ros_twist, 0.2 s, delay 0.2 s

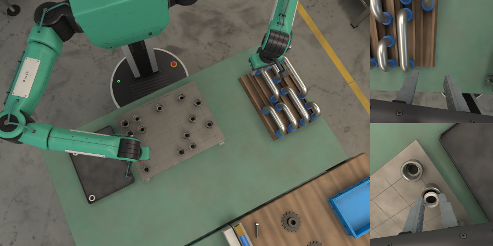R 599 -127 969, -1 -1 -100, -29 -96 1, 24. L 434 441 1077, 0 0 -100, 0 -100 0, 42. Base. Camera 784 20 2081, -23 7 -97, 32 95 -1

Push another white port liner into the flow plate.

right_twist: {linear: {x: 0.004, y: -0.002, z: -0.029}, angular: {x: 0.00, y: 0.00, z: 0.00}}
right_gripper: {position: 0.018}
left_twist: {linear: {x: 0.000, y: 0.000, z: 0.000}, angular: {x: 0.00, y: 0.00, z: 0.00}}
left_gripper: {position: 0.042}
cmd_vel: {linear: {x: 0.000, y: 0.000}, angular: {z: 0.00}}
